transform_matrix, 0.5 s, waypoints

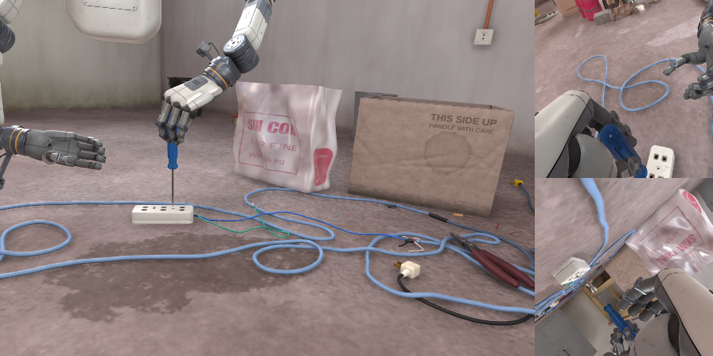R 391 -26 122, 74 67 3, -64 72 -28, 50, tips 15 14 124, 21 79 125, 4 79 125, -12 80 122, -27 82 109. L 433 158 194, -22 -23 -95, -55 83 -7, 10, tips 14 -34 123, 22 -58 126, 3 -61 124, -13 -52 122, -28 -55 109. Camera 1246 157 329, -93 25 -26, 24 97 7
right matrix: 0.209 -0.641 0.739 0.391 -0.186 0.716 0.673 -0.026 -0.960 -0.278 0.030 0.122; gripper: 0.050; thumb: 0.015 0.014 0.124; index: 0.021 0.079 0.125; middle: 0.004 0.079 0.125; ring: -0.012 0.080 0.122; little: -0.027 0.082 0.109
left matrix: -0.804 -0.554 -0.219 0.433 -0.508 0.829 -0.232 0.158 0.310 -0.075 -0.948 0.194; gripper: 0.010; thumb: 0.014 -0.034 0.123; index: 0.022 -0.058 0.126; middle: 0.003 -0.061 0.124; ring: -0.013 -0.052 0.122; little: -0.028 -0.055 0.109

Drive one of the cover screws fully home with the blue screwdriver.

right matrix: 0.208 -0.641 0.739 0.391 -0.187 0.716 0.673 -0.026 -0.960 -0.278 0.029 0.122; thumb: 0.015 0.014 0.125; middle: 0.004 0.080 0.125
left matrix: -0.067 -0.995 0.069 0.434 -0.948 0.042 -0.315 0.158 0.311 -0.086 -0.946 0.197; gripper: 0.001; thumb: 0.016 -0.063 0.110; index: 0.020 -0.042 0.120; middle: 0.005 -0.045 0.117; little: -0.028 -0.056 0.109
